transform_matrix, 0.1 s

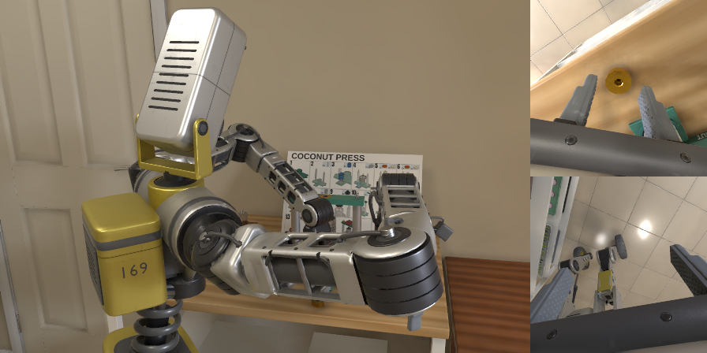R 330 -270 214, 0 0 -100, -7 -100 0, 110. L 402 100 41, 0 0 -100, -12 99 0, 48. Base. Camera -223 -931 720, 41 86 -30, 90 -44 -3
right matrix: 0.997 -0.074 0.000 0.330 -0.074 -0.997 0.001 -0.270 0.000 -0.002 -1.000 0.214; gripper: 0.110
left matrix: -0.993 -0.118 -0.002 0.402 -0.118 0.993 -0.004 0.100 0.002 -0.004 -1.000 0.041; gripper: 0.048
base: 0.000 0.000 0.000

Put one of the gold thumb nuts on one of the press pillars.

left matrix: -0.993 -0.118 -0.002 0.402 -0.118 0.993 -0.004 0.099 0.002 -0.004 -1.000 0.038
